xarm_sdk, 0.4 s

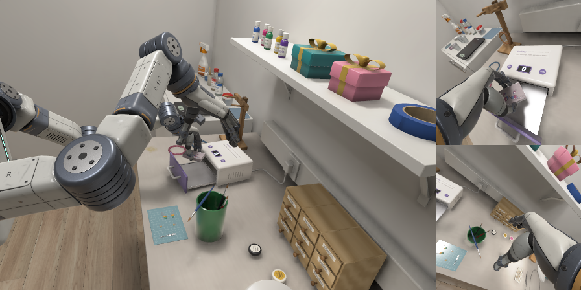R 526 -26 359, 0 0 -100, 100 0 0, 96, tips 15 -12 123, 21 106 124, 4 106 125, -13 107 122, -28 104 102. L 587 318 106, 19 -12 -97, -56 -83 -1, 42, tips 15 -19 125, 24 -76 125, 6 -76 125, -10 -43 56, -22 -42 51. Camera 352 -606 689, 29 82 -49, 96 -28 10
right.set_servo_cartesian([525.6, -25.7, 358.9, 180.0, 0.0, 90.0])
right.set_gripper_position(850)
right.move_thumb(14.9, -12.0, 123.1)
right.move_index(21.1, 105.6, 124.2)
right.move_middle(3.9, 106.3, 125.3)
right.move_ring(-12.6, 106.7, 121.6)
right.move_little(-28.2, 104.3, 102.2)
left.set_servo_cartesian([586.9, 317.8, 106.1, -179.6, -13.2, -34.3])
left.set_gripper_position(373)
left.move_thumb(14.9, -18.9, 124.5)
left.move_index(24.1, -75.7, 125.4)
left.move_middle(6.1, -76.3, 125.2)
left.move_ring(-10.3, -43.0, 56.1)
left.move_little(-22.2, -42.4, 50.9)

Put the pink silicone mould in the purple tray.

right.set_servo_cartesian([525.6, -25.6, 358.9, 180.0, -0.1, 90.0])
left.set_servo_cartesian([588.6, 317.6, 95.6, -179.5, -13.5, -34.2])
left.set_gripper_position(245)
left.move_thumb(16.1, -32.5, 122.3)
left.move_index(22.5, -67.4, 124.1)
left.move_middle(6.4, -70.7, 123.9)
left.move_ring(-10.4, -43.2, 56.0)
left.move_little(-21.8, -42.4, 50.7)
